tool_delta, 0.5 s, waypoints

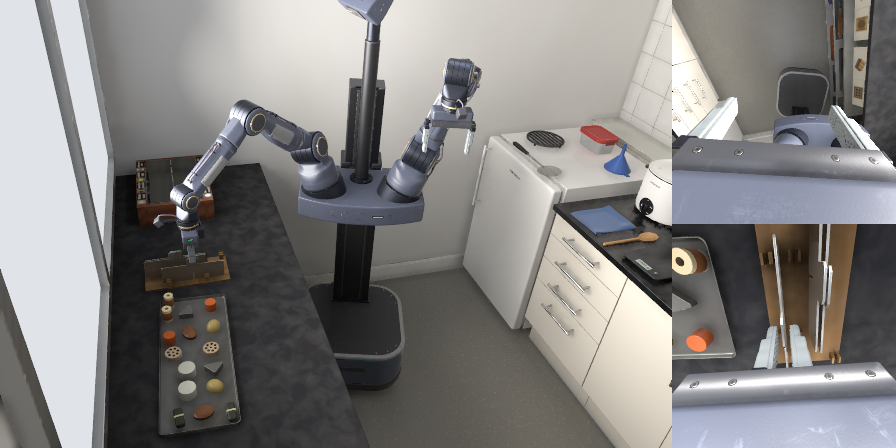R -407 1150 1493, 0 100 0, -28 0 96, 14. L 351 731 1504, 0 100 0, -100 0 2, 110. Base. Camera 1248, 3 56 83, 100 -5 0

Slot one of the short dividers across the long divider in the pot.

R500499513500500500486 L500500500500500500500
